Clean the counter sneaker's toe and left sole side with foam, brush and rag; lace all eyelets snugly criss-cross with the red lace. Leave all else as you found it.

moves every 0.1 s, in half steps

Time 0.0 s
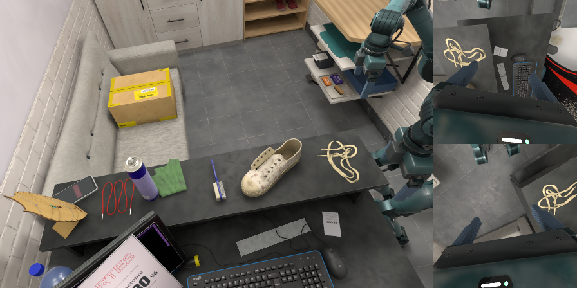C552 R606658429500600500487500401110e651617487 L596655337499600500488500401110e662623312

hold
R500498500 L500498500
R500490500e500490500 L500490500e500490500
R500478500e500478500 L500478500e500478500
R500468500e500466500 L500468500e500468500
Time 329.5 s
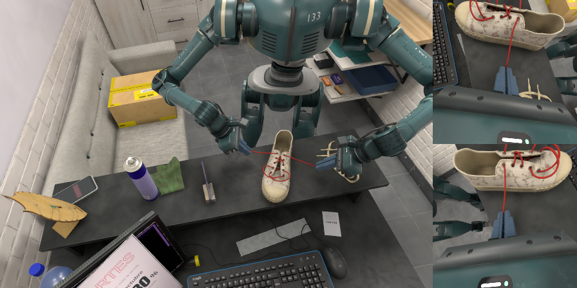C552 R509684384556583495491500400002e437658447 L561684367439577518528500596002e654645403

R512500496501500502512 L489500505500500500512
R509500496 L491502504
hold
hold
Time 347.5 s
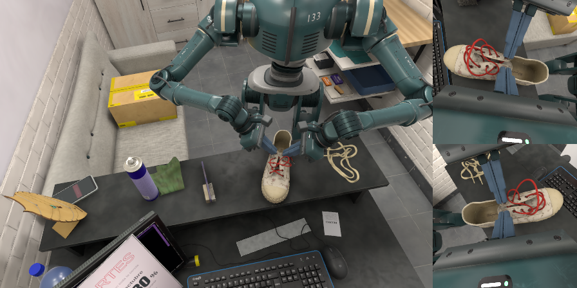C552 R529678378562577482472500404000e439649436 L536678376438576516525500597000e639651396

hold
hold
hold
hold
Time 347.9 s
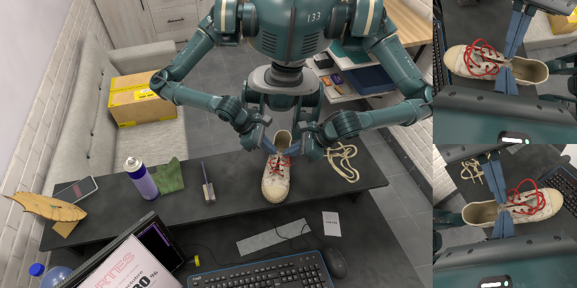C552 R529678378562577482472500404000e439649436 L536678376438576516525500597000e639651396

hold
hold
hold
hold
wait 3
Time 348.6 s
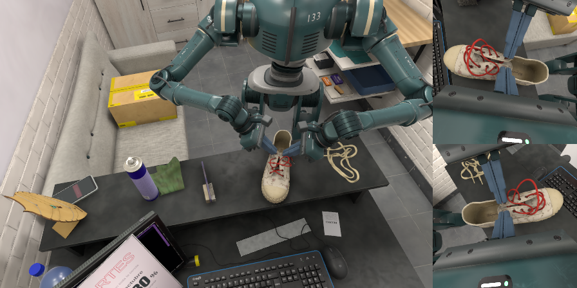C552 R529678378562577482472500404000e439649436 L536678376438576516525500597000e639651396

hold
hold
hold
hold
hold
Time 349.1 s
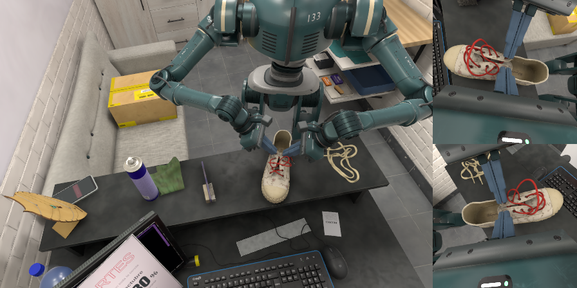C552 R529678378562577482472500404000e439649436 L536678376438576516525500597000e639651396

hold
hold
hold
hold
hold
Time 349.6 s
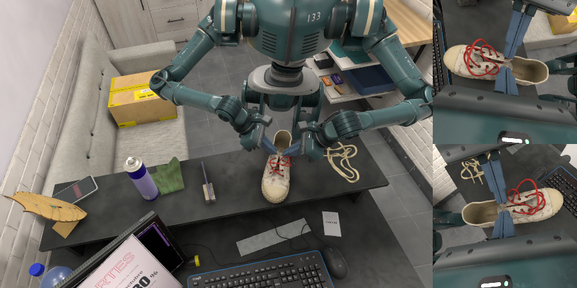C552 R529678378562577482472500404000e439649436 L536678376438576516525500597000e639651396

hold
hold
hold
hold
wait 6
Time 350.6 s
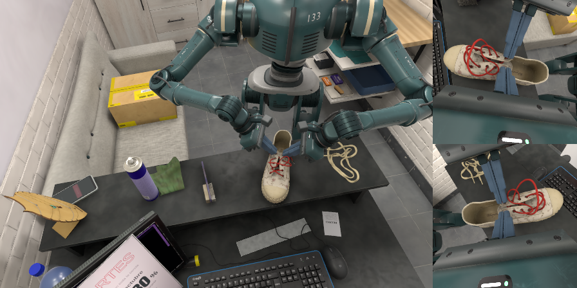C552 R529678378562577482472500404000e439649436 L536678376438576516525500597000e639651396

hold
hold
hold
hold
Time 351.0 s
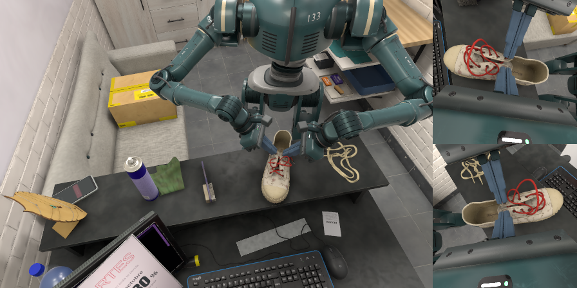C552 R529678378562577482472500404000e439649436 L536678376438576516525500597000e639651396

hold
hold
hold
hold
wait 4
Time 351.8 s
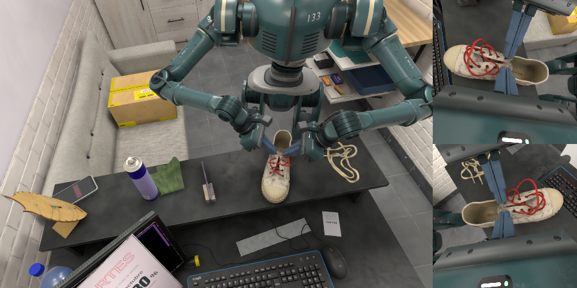C552 R529678378562577482472500404000e439649436 L536678376438576516525500597000e639651396

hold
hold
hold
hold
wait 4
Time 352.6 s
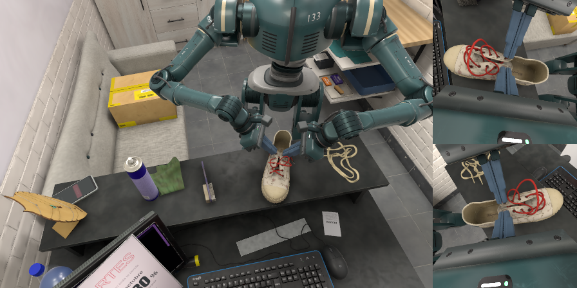C552 R529678378562577482472500404000e439649436 L536678376438576516525500597000e639651396

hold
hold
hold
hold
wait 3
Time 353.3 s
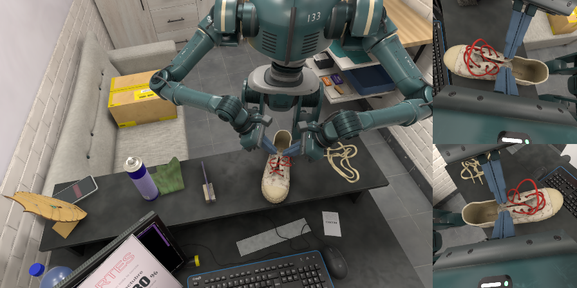C552 R529678378562577482472500404000e439649436 L536678376438576516525500597000e639651396

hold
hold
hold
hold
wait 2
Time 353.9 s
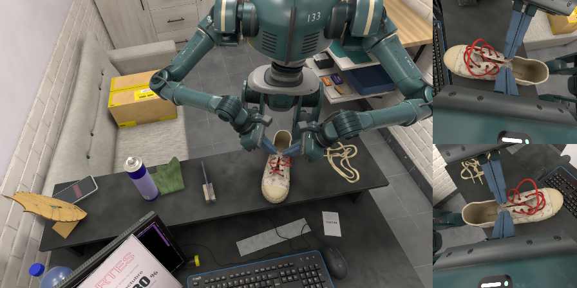C552 R529678378562577482472500404000e439649436 L536678376438576516525500597000e639651396

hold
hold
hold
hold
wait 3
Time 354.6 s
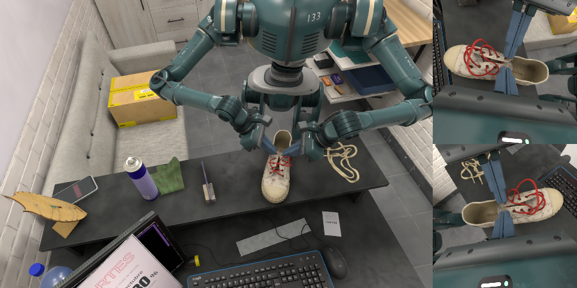C552 R529678378562577482472500404000e439649436 L536678376438576516525500597000e639651396

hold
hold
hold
R483498504 L515500494
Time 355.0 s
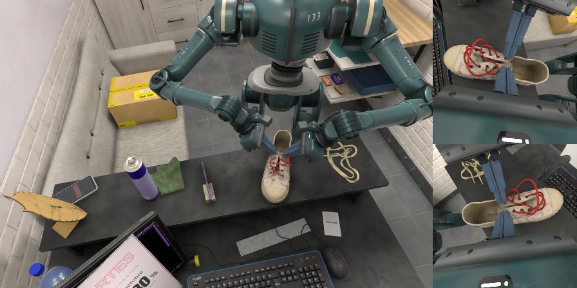C552 R529678378562577482472500404000e439649436 L536678376438576516525500597000e639651396

R465498510 L532500490
R458506512 L544506489
R459514511 L548518489
R459522511 L545526488
